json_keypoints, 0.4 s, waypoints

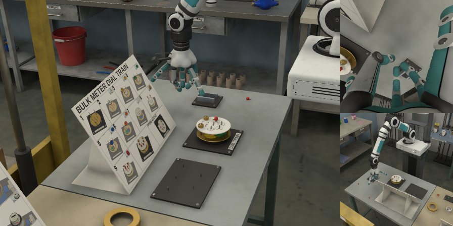R 592 -75 111, -1 0 -100, -25 -97 0, 20, tips 0 -18 146, 112 -36 129, 10 14 147, -10 15 146, -113 -37 129. Base. Camera -23 1388 852, 37 -80 -47, -92 -40 -4
{"arm": {"points": [592.4, -75.8, 231.1, 596.7, -56.1, 111.1, 586.8, -94.5, 111.0], "thumb": [0.0, -17.7, 146.4], "index": [112.3, -36.3, 129.4], "middle": [10.2, 14.3, 146.7], "ring": [-10.5, 14.8, 146.2], "little": [-112.8, -36.5, 129.0]}, "base": [0.0, 0.0, 0.000]}

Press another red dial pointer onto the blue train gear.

{"arm": {"points": [730.2, -51.5, 215.1, 728.9, -31.7, 95.1, 730.9, -71.3, 95.1], "thumb": [0.0, -17.9, 146.5], "index": [111.9, -36.1, 129.7], "middle": [10.4, 14.4, 146.7], "ring": [-10.0, 13.9, 145.9], "little": [-112.6, -36.9, 129.8]}, "base": [-0.1, 0.1, 0.000]}
